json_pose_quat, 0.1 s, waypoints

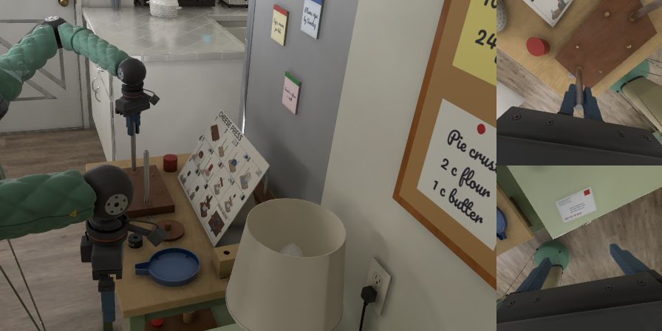R 497 -548 303, 0 0 -100, 0 -100 0, 110. L 515 349 189, 0 0 -100, -72 -69 0, 16. Base. Camera 564 -1275 968, 19 86 -48, 98 -17 9
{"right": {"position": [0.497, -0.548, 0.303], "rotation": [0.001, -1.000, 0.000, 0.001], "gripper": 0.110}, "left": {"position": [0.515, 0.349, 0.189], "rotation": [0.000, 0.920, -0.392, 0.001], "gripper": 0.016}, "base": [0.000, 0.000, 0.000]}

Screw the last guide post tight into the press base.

{"left": {"position": [0.514, 0.348, 0.189], "rotation": [0.000, 0.921, -0.389, 0.001], "gripper": 0.010}}
